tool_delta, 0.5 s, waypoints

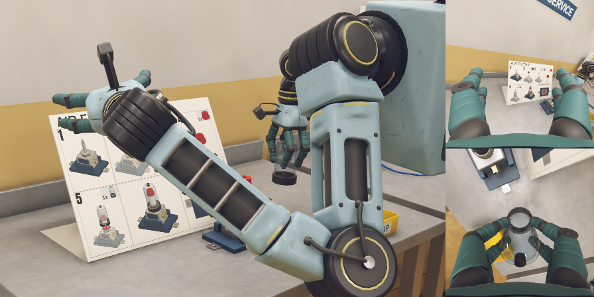R 172 434 1491, 0 100 -1, -41 1 91, 30, tips 19 -23 129, 19 23 130, -19 23 130, -19 -23 130. L -159 209 982, -33 7 94, 90 -26 34, 112, tips 19 66 131, 19 -66 131, -19 -66 131, -19 66 131. Base. Camera 585, 2 27 96, 100 -6 0

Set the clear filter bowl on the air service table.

R489506590499500524485t499525489i500458475m500459476r500541476 L500500500500500500500 B500500500
